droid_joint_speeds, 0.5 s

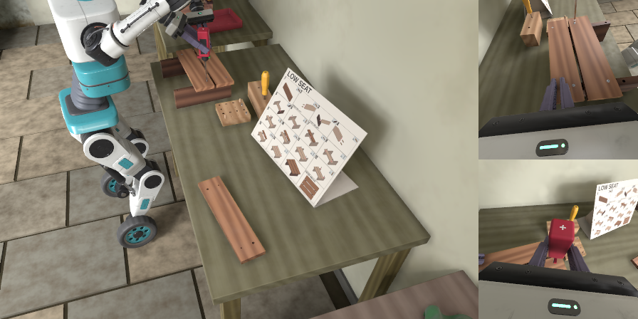R joints 128 22 -113 133 -104 98 134, 438 -170 259, 67 -38 -64, -50 -87 1, 42. L joints 91 37 -107 73 -38 57 -80, 541 79 118, -5 -71 -70, -100 8 -1, 9. Torso joints 333. Base. Camera -66 -1475 998, 32 64 -70, 90 -44 0

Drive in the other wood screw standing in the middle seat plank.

[-0.03, 0.01, -0.04, 0.00, -0.05, -0.02, 0.01, 0.78, 0.00, -0.01, 0.00, -0.01, 0.00, 0.00, 0.00, 0.92, -0.001, 0.000, 0.000, 0.000]
